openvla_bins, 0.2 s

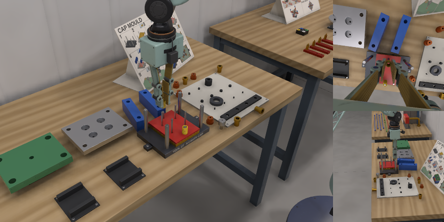R -13 -41 1169, 1 80 60, 75 -40 53, 18. Camera 780, 0 -80 -60

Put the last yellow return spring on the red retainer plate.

128 134 132 128 128 128 0
